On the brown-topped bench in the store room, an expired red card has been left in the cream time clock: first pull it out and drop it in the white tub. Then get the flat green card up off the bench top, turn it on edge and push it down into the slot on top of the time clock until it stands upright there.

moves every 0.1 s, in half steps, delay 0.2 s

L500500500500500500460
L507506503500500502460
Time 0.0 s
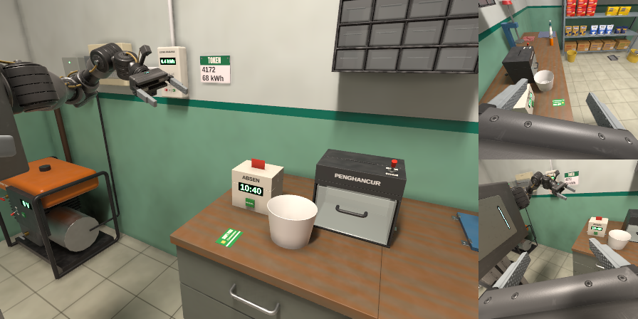C520 R432522315496526596599490506110e387539223 L453525454576541450439522424110e349525510

L520514506501500504460
L541528511504498509460
L564544519505496515460
L579556525507496521460
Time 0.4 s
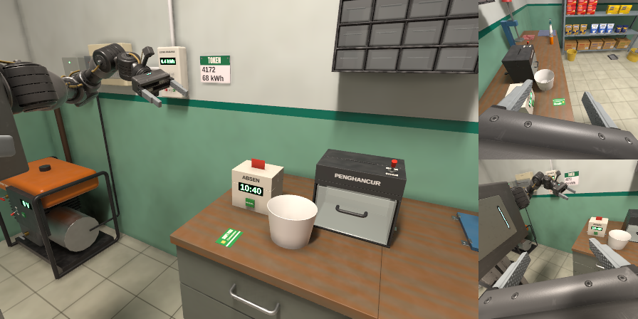C520 R431522315496526596599490506110e387539223 L456527454576543450438521424086e351525510

L589564529508496527462
L593564531509494531500
L593562533509492533500
L593560533509490533500
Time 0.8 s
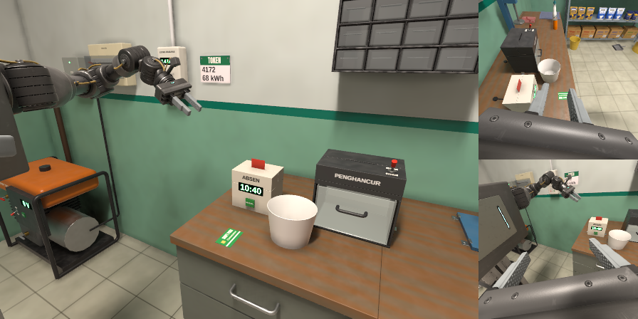C520 R432522315496526596599490506110e387539223 L472538460569556454437515424028e366519513

L594560534509490533500
L592560535509490531500
L592560535509488531500
L592560535510486526500
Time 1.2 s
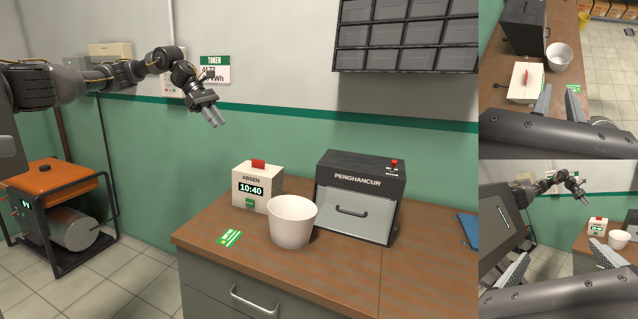C520 R432522315496526596599490506110e387539223 L490550466556573461439505421026e391513512

L590562535511486524500
L585560534511486520500
L581558533512486518500
L568548528511488512500e580502447
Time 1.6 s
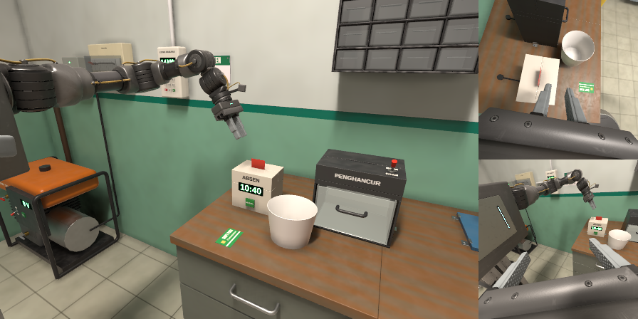C520 R432522315496526596599490506110e387539223 L508563474545584470446499416026e415513504

L548534520508492508500e556494459
L525516513e532498479
L510504506e512500491
hold
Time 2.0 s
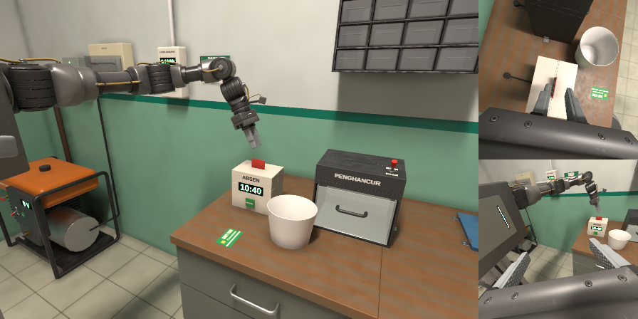C520 R432523315496526596599490506110e387539223 L521572478539589478451499413026e432514494

hold
hold
L500510500
L500522500
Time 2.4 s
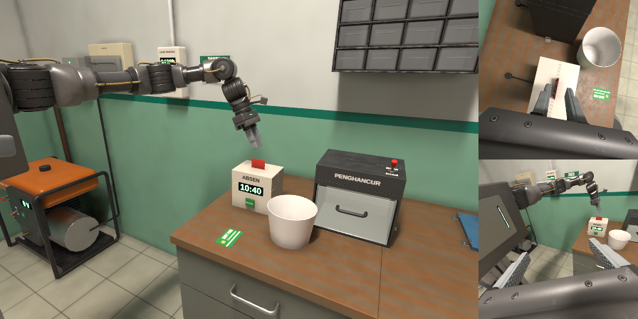C520 R432522315496526596599490506110e387539223 L521572479539589478452500412026e434514493

L500538498
L502550498
L500558498
L500554500
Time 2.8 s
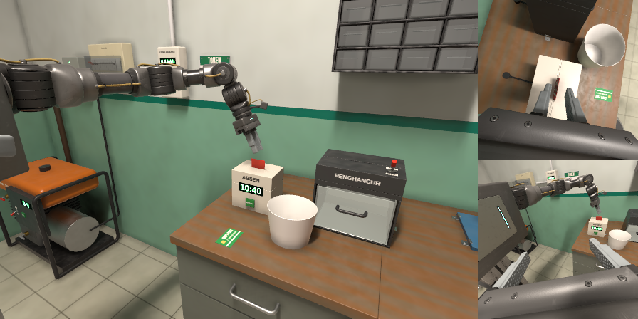C520 R432522315496526596599490506110e387539223 L521578479539589478452500412026e434515493

L500542500
L500530500
L500514500
L498504500
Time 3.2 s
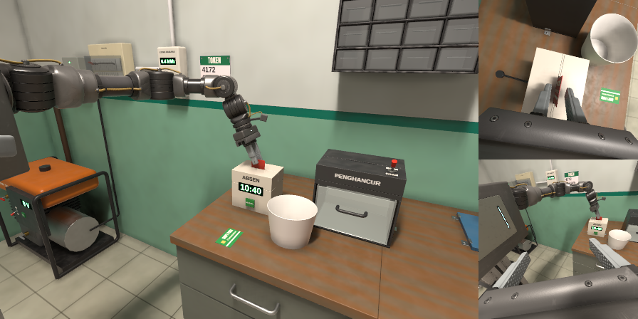C520 R432522315496526596599490506110e387539223 L522588478539589478452500412026e434519493

hold
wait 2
L500500500500500500474
hold
hold
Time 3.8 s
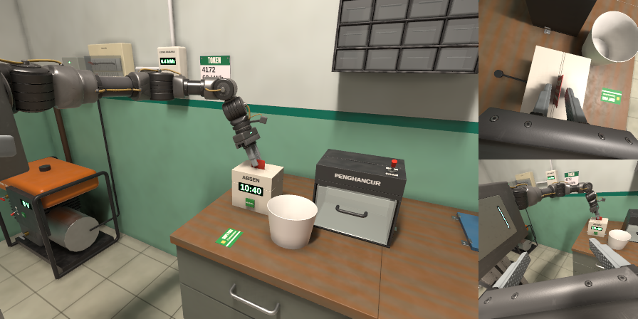C520 R432522315496526596599490506110e387539223 L521589479539589478452500412026e433520493

hold
hold
hold
hold
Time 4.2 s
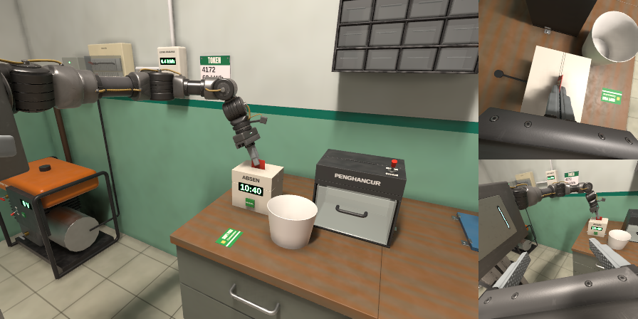C520 R432522315496526596599490506110e387539223 L522589479539589478452500412000e433520493

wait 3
L500490498
L500476498
L500450498
L500422498
L503410485
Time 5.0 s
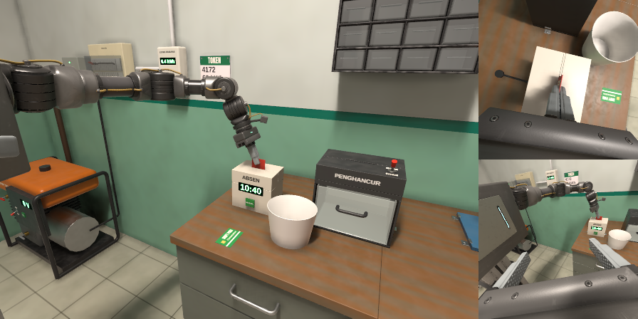C520 R432522316496527596599490506110e387539223 L522588479538590479452500412000e434519493

L512406461501500496500
L525422429501500494500
L538452402501502494500
L544486392499504496500
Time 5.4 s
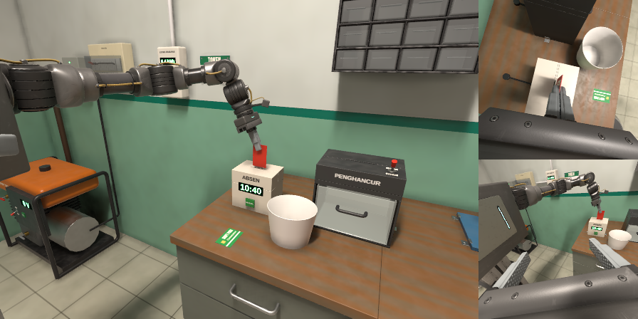C520 R432522316496527596599490507110e387539223 L523571475540589479452501412000e435515491

L549514387498506498500
L546530392498506500500
L542538392498506502500
L539540397498504502500
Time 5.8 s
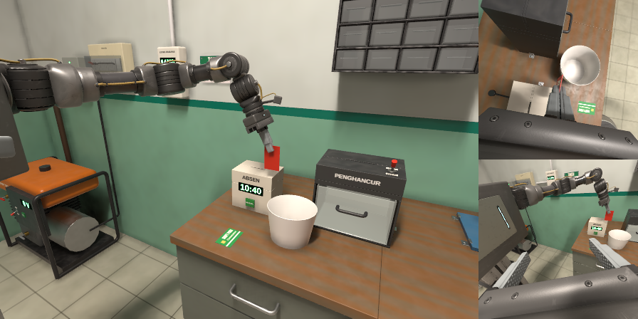C520 R432522315496526596599490506110e387539223 L532570453541589478450501414000e444514483

L541546399498502502500
L539562416
L528580441
L514594470
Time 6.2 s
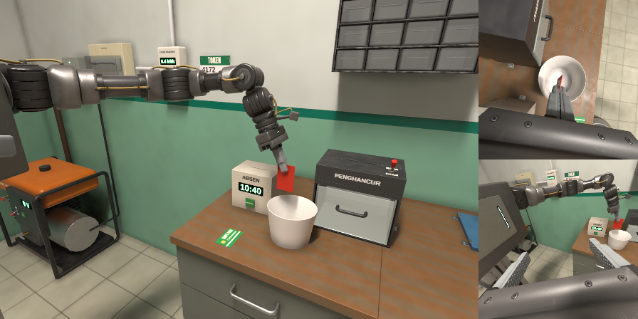C520 R432522315496526596599490506110e387539223 L541578432538589476447500415000e455517469

L505596493
L500584502
L498562502
L500536498
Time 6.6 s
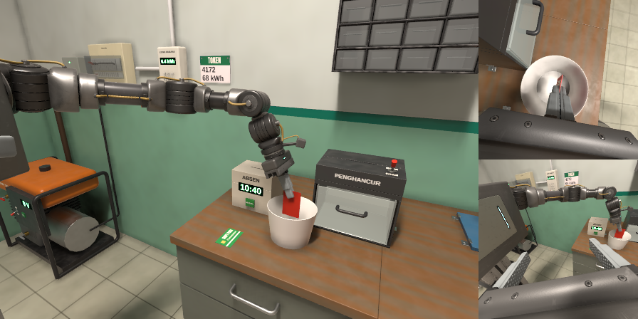C520 R432522315496526596599490506110e387539223 L544597427538589476447500415000e459526460

L500516498
hold
hold
hold
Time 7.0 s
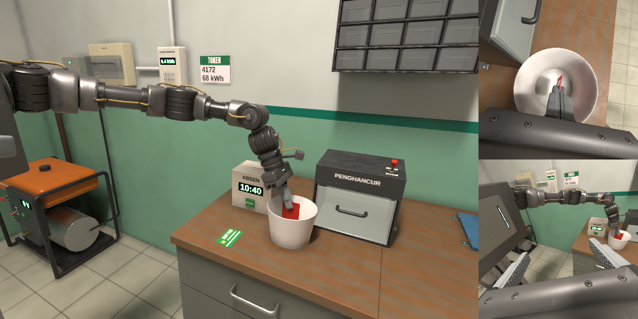C520 R432522315496526596599490506110e387539223 L543604426538589476447500415000e459531459

hold
L500498500500500500520
hold
hold
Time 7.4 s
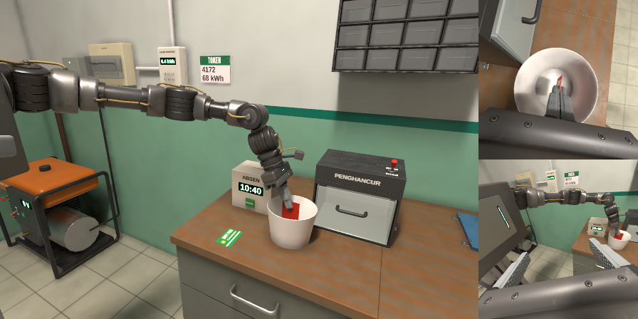C520 R432522315496526596599490506110e387539223 L543604427539589476447500415000e459531459

L500500500
hold
hold
L500496500
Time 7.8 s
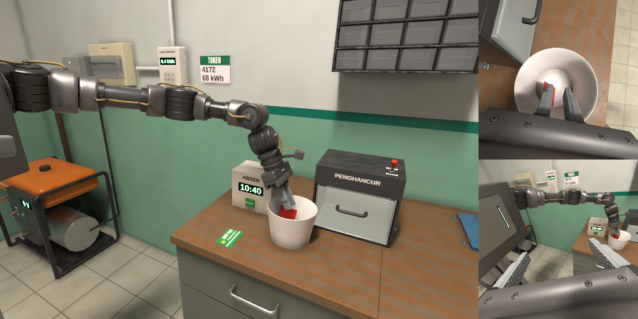C520 R432522315496526596599490506110e387539223 L543604427539589476447500415020e459531459

L500484500
L496468499
L474454495495504507500
L447446491491508514500
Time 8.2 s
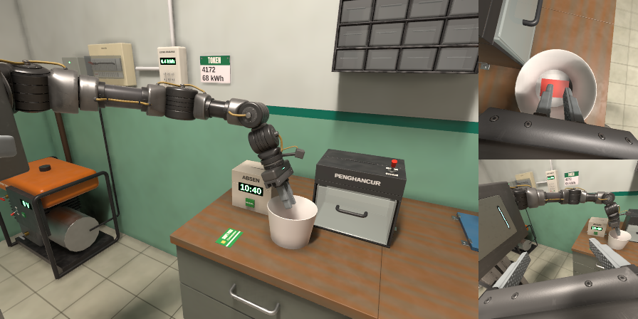C520 R432522315496526596599490506110e387539223 L544602427539589476447500415020e459530459

L416452492486510521500
L394468495483510526500
L384492505484508522500
L388518515487506513500
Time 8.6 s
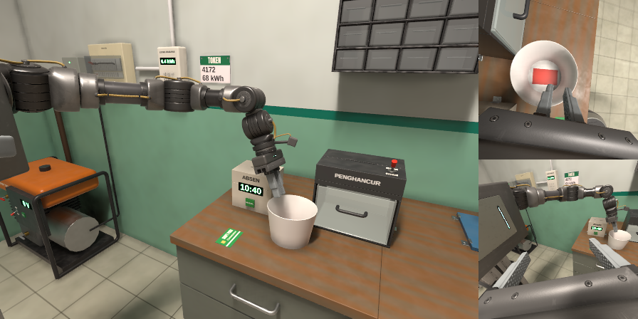C520 R432522315496526596599490506110e387539223 L532592425528591468444489418020e456525466

L400550522492504502500e431518585
L417572523496502493500
L434590515503500485500
L448596505508502480500
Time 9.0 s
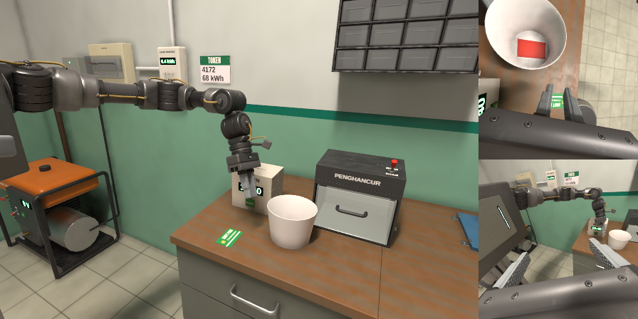C520 R432522315496526596599490506110e387539223 L511597428522590461442480421020e445527481

L462598496512504479500
L470592492512506479500
L479570490509506484500
L486546493506504489500
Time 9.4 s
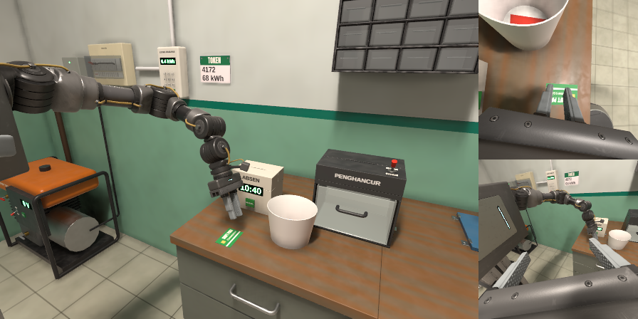C520 R432522315496526596599490506110e387539223 L502616429533588466439492421020e435533490

L495524497503502493500
hold
L500500500
hold
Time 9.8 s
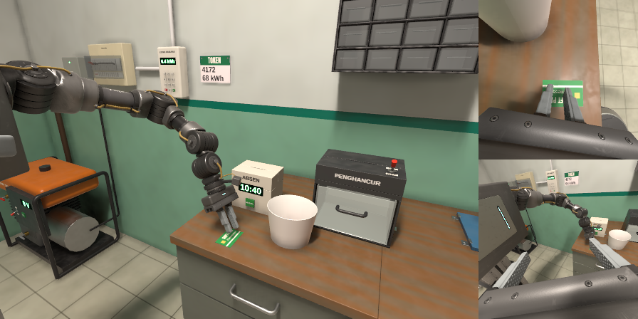C520 R432522315496526596599490506110e387539223 L499625428538587468437500423020e433538490

hold
L500510500
L500522500
L500526500
L502520500
L503512493
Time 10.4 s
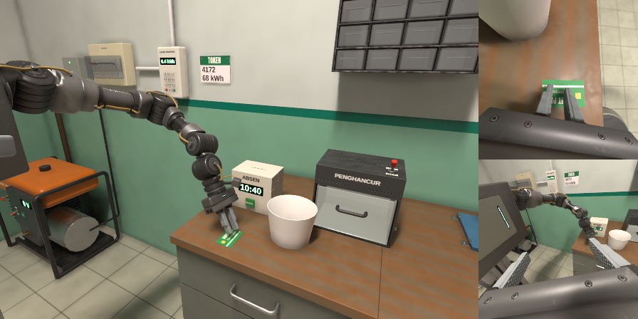C520 R432522315496526596599490506110e387539223 L499627427538587468436500423020e433539489

L507508484
L515508466
L524508450
L529508438
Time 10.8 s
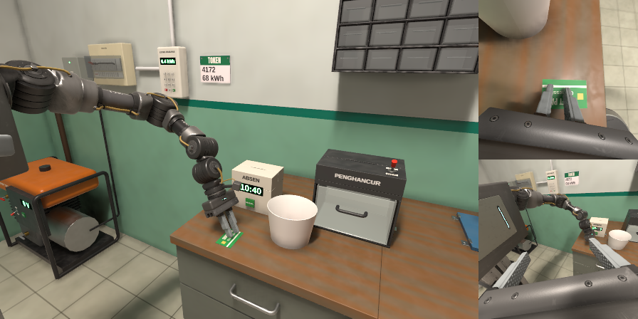C520 R431522315496526596599490506110e387539223 L500629426539587468437500423020e434541488

L531508436
L530508434
L530508434
L532508433
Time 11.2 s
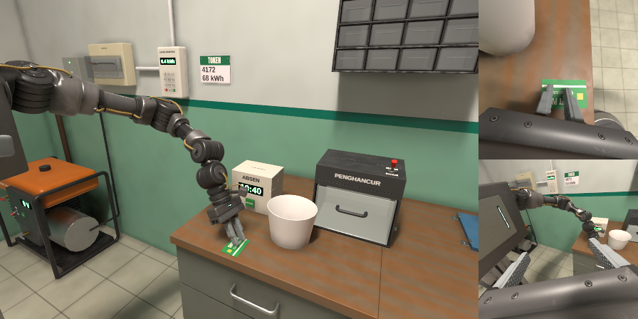C520 R431522315496526596599490506110e387539223 L505629416539587468437500423020e440544480

L533508435
L525508445
L518508459
L510508479
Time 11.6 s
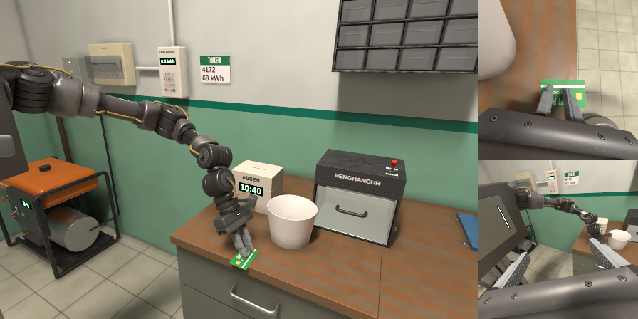C520 R431522315496526596599490506110e387539223 L512629403539587468437500423020e447548470

L506508490500500500500
hold
hold
hold
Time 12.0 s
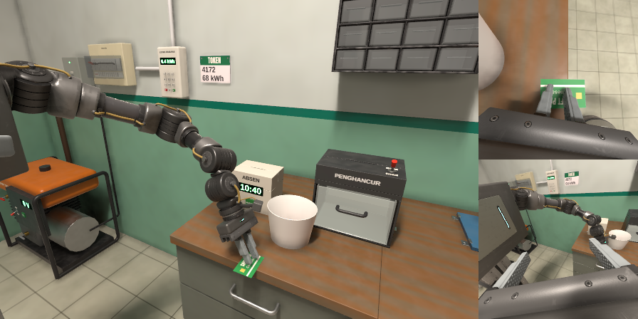C520 R431522315496526596599490506110e387539223 L514629398539587468437500423020e450549465

L500492500
L500478502502500500500
L502468508510498490500
L497468515518498482500
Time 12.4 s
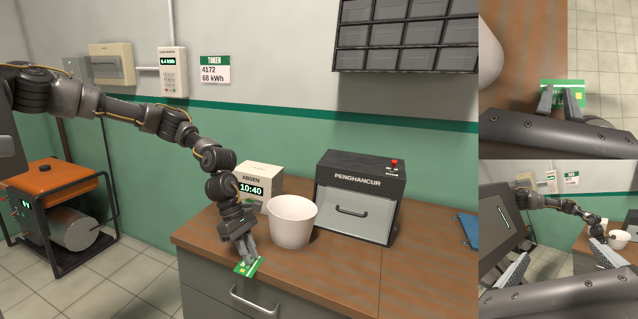C520 R432522315496526596599490506110e387539223 L514628398538587468436500423020e450549465

L492474520523498474500
L494480520525496472500
L493488516526496472500
L492486510526496472500e504502491
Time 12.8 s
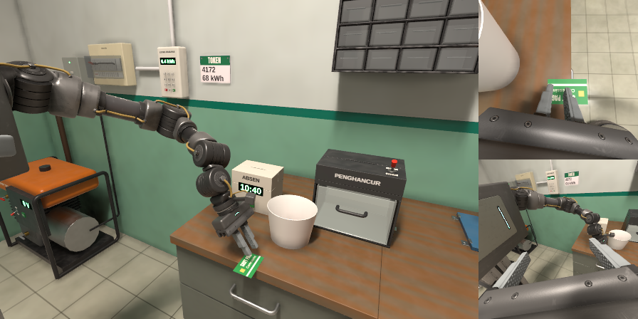C520 R432522315496526596599490506110e387539223 L513622401550584480439518423020e449546468

L488486501526494472500
L486482491526494472500
L479486472529494473500
L477488454529492473500
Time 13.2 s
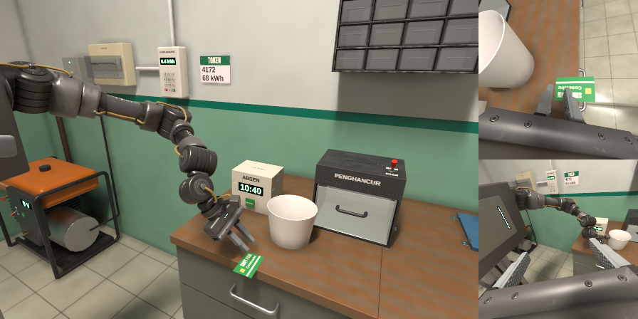C520 R432522315496526596599490506110e387539223 L511619402566575497448543427020e450547467

L478494437529492475500
L480502431532492477500
L483512440534490480500
L484520454535490482500
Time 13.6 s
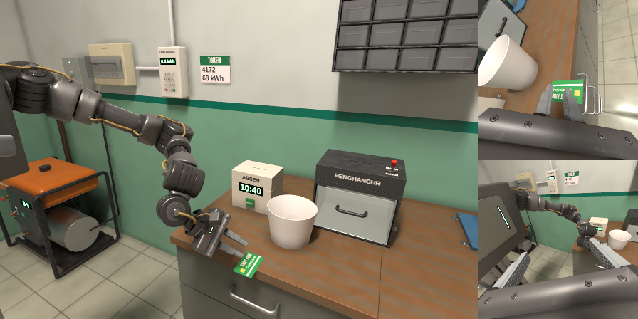C520 R432522315496526596599490506110e387539223 L507617393578561513460565436020e453557453

L487524470535490482500
L491522479535490482500
L495522487535490482500
L496522491535492484500
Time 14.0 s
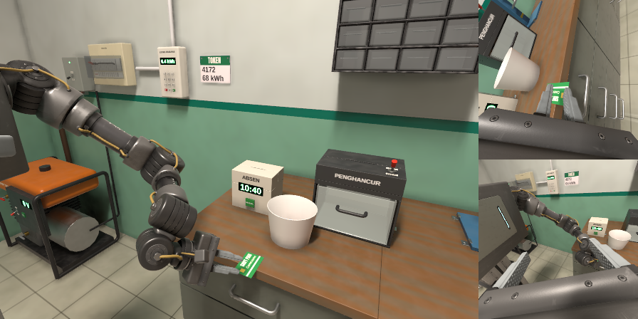C520 R432522315496526596599490506110e387539223 L504621384584545531474583451020e448573432

L497520495535492484500
L495520497535492484500
L496522501535494484500
L498520502533494484500
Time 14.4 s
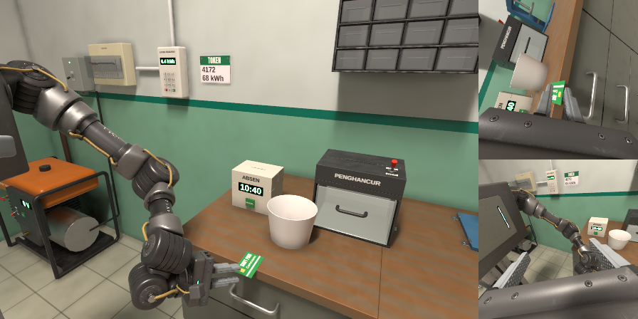C520 R432522315496526596599490506110e387539223 L504625382585525545486595473020e447576417

L501518506530494485500
L507516511526494488500
L513510524517498492500
L520504534
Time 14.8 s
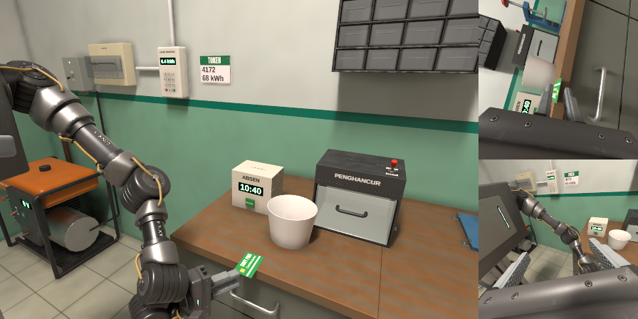C520 R432522315496526596599490506110e387539223 L504629383585505552498600495020e444577403

L521500538500500500500
L520500533
hold
L503500505
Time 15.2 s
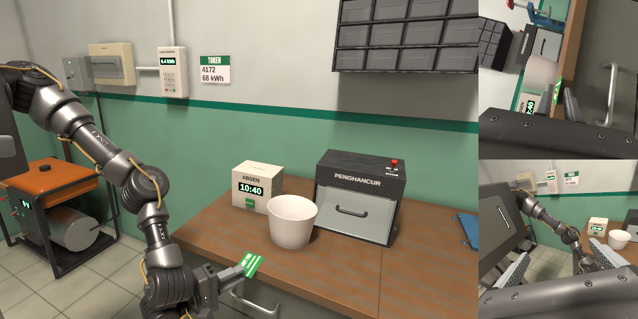C520 R432522315496526596599490506110e387539223 L507630389585500553500600500020e444576401

hold
hold
hold
L500500502500500500480
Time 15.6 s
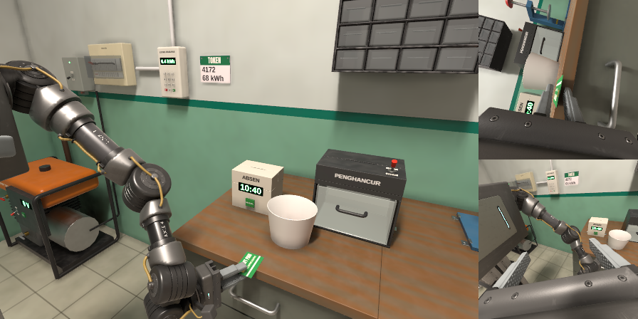C520 R432522315496526596599490506110e387539223 L508630391585500553500600500020e445576402

hold
L500500500
hold
hold
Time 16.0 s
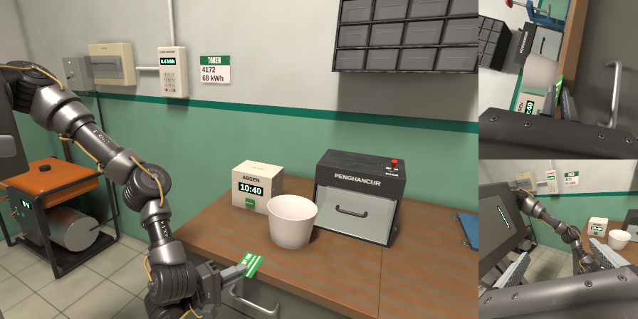C520 R432522315496526596599490506110e387539223 L508630391585500553500600500003e445576402

hold
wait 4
L500492500
L500478500
L503458503496504501500e516492556
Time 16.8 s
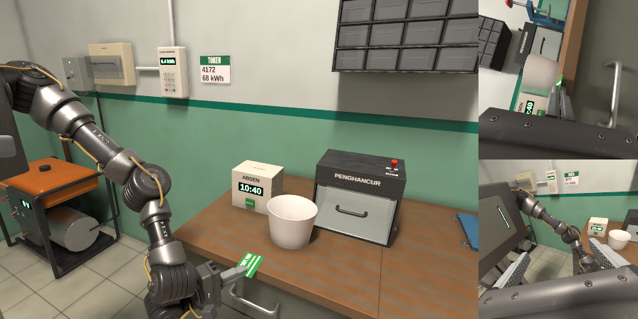C520 R432522315496526596599490506110e387539223 L508630391585500553500600500000e445576402

L508438508490510502500e531476595
L512424516484516503500e539460618
L515414519479520507500e535448621
L517408523473524508500
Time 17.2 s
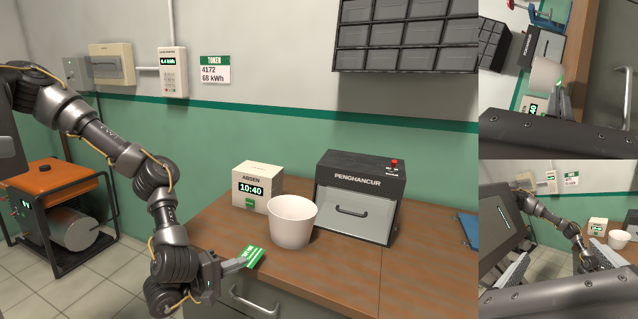C520 R432522315496526596599490506110e387539223 L509621391587504549499600495000e449574413

L520406524472528510500
L521408528472528514500
L521410532475526518500
L523412538476522522500
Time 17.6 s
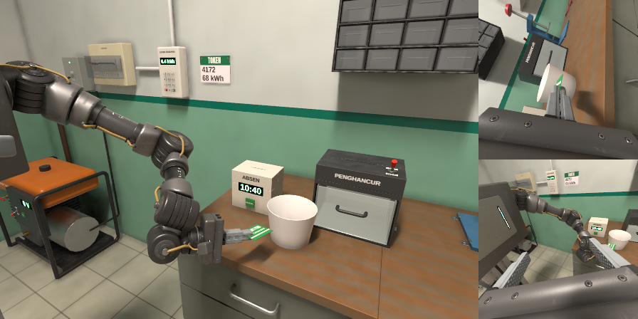C520 R432522315496526596599490506110e387539223 L513603396593517532490597478000e455562436

L522420542477518524500
L521426547479514525500
L518436555479510527500e489366587
L518440564480508531500
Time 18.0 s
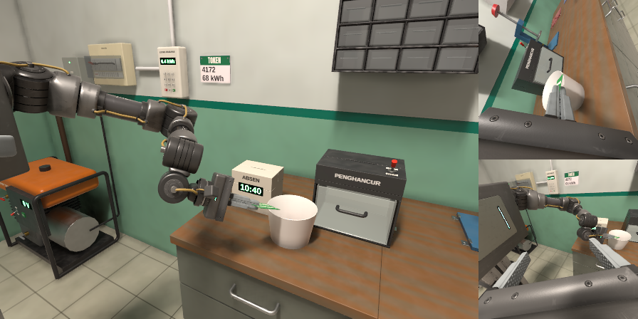C520 R432522315496526596599490506110e387539223 L517586404593535514471589465000e456544456

L516448572479504533500
L513456579479500535500
L512466583479496535500
L513474585479494533500
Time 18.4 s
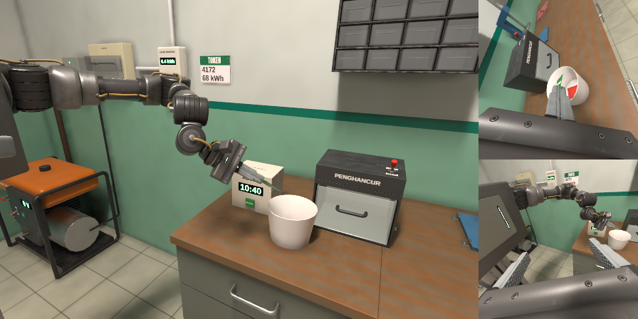C520 R432522315496526596599490506110e387539223 L520575417584555504452576455000e451522474

L509482586479490533500
L507488589478486531500
L504494591478484531500
Re500502500 L504500591478482530500e475482524
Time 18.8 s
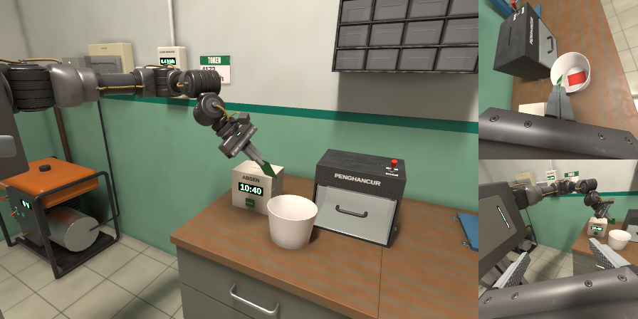C520 R432522315496526596599490506110e387539223 L522570434568573498440555442000e442516486

L502504592477482528500e478484519
L502504592477480526500e483488514
L500506594477480526500
L500508592477480524500
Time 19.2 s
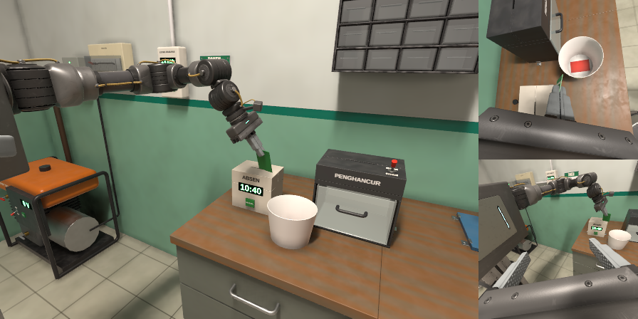C520 R432522315496526596599490506110e387539223 L523570453553584493439533428000e436513491

L499510586476480522500
L499510580478480519500
L499508562483484516500
L501504543490490510500
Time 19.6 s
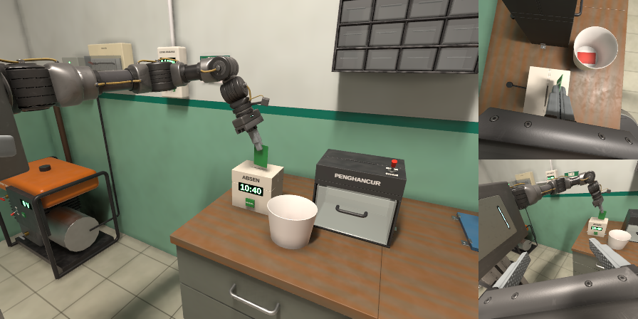C520 R432522315496526596599490506110e387539223 L523571471541590484446510416000e435512492

L500502520495494505500
L499500506
hold
hold
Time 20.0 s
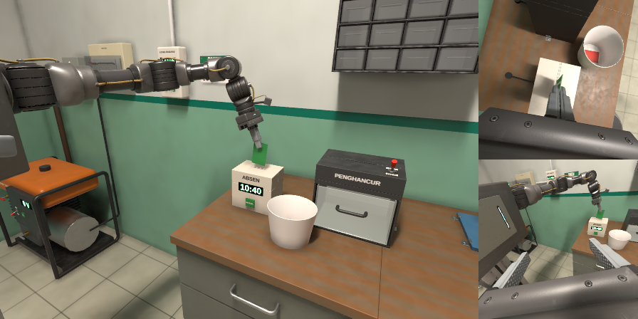C520 R432522315496526596599490506110e387539223 L523572478536591480452500412000e438511489

hold
L500504500
L500508500
L498512500
L498512500
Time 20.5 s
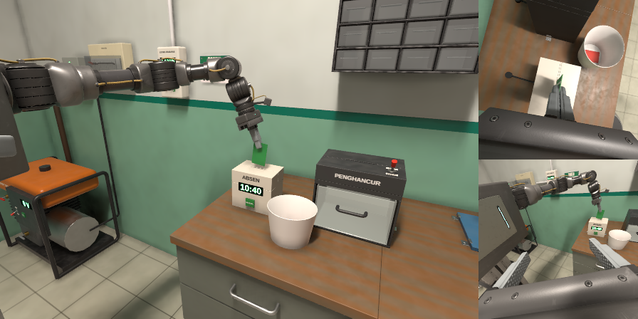C520 R432522315496526596599490506110e387539223 L523573478536591481452500412000e438511489

L500512500
L502510500
L503510497
L502510498
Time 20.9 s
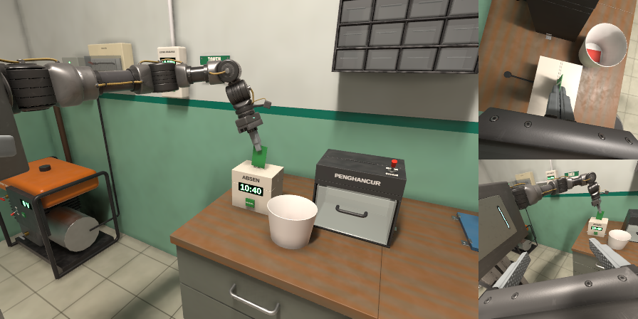C520 R432522315496526596599490506110e387539223 L523575478536591481452500412000e438512489

L500510500500500498500
L498512502497500497500
L498512502497500495500
L497514503497500495500
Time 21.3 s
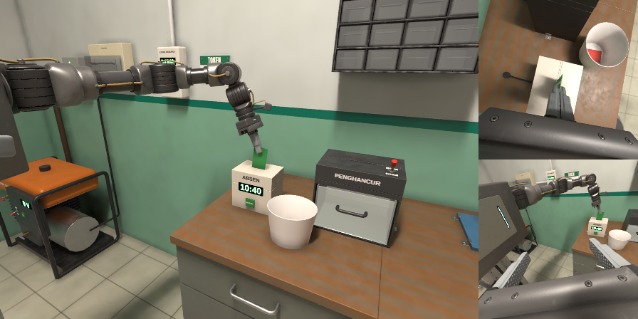C520 R432522315496526596599490506110e387539223 L523577478537591480452500412000e438513489

L497514503497500495500
L497514503497500495500
L497514503499500494500
L497514503499500494500
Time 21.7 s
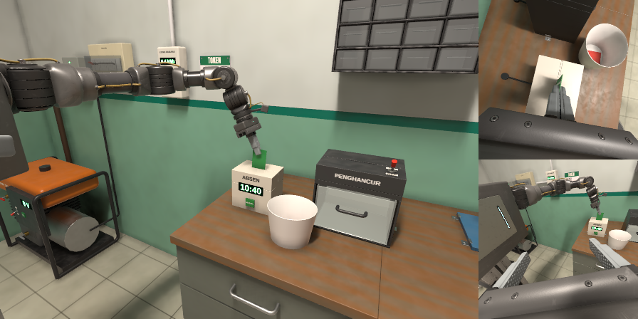C520 R431522315496526596599490506110e387539223 L522579479540589478452500412000e434515492

L497514503497500495500
L497514503497500497500
L498514502
L500516502500500500500
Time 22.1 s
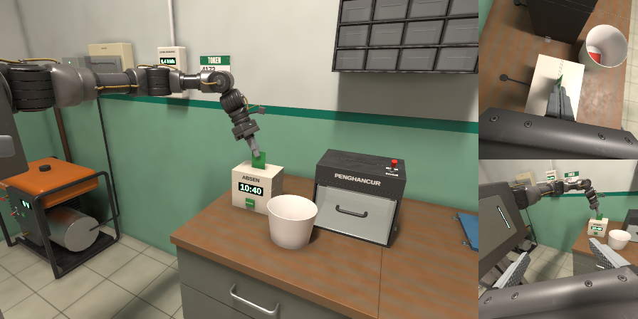C520 R431522315496526596599490506110e387539223 L522581479544587476452500412000e431516495

L500518502
L500518500500500500500
L500516500
L500516502
